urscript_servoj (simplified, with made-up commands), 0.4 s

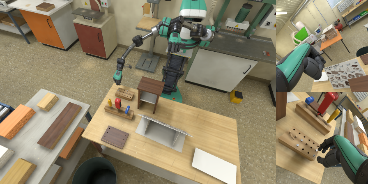R joints 44 53 -36 61 66 -50 -8, 593 -478 131, 1 0 -100, 100 3 1, 17, tips 15 31 124, 24 63 125, 6 63 125, -10 40 66, -21 39 59. L joints 126 -23 -100 10 -104 70 -135, 657 -65 646, 43 5 -90, -89 -16 -43, 0, tips 21 -44 80, 17 -47 124, 6 -44 75, -10 -40 66, -22 -39 60. Torso joints 355. Base. Camera 1412 -23 1209, -58 -18 -80, -34 94 3
right: servoj([0.7704, 0.9289, -0.6350, 1.0634, 1.1565, -0.8761, -0.1370])
right: rq_move(209)
right: set_thumb([0.015, 0.031, 0.124])
right: set_index([0.024, 0.063, 0.125])
right: set_middle([0.006, 0.063, 0.125])
right: set_ring([-0.010, 0.040, 0.066])
right: set_little([-0.021, 0.039, 0.059])
left: servoj([2.1952, -0.4067, -1.7379, 0.1734, -1.8097, 1.2189, -2.3563])
left: rq_move(255)
left: set_thumb([0.021, -0.044, 0.080])
left: set_index([0.017, -0.047, 0.124])
left: set_middle([0.006, -0.044, 0.075])
left: set_ring([-0.010, -0.040, 0.066])
left: set_little([-0.022, -0.039, 0.060])
set_torso([0.355])
set_base([0.000, 0.000, 0.0000])

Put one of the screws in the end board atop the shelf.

right: servoj([0.7483, 0.8706, -0.6404, 0.9620, 1.1486, -0.8032, -0.1821])
right: set_ring([-0.010, 0.040, 0.067])
left: servoj([2.1960, -0.4055, -1.7379, 0.1761, -1.8097, 1.2201, -2.3552])
left: set_thumb([0.022, -0.045, 0.080])
left: set_index([0.017, -0.048, 0.125])
left: set_ring([-0.010, -0.041, 0.066])
set_base([0.000, 0.000, -0.0001])
